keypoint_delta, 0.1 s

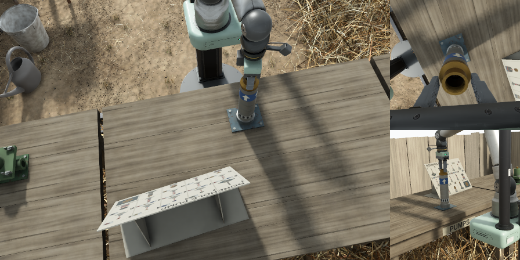R 106 860 608, 0 100 0, -8 0 -100, 54. Base. Camera 1124, -7 89 45, 100 8 0

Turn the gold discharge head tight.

R500500500467500495533500505 B500500500
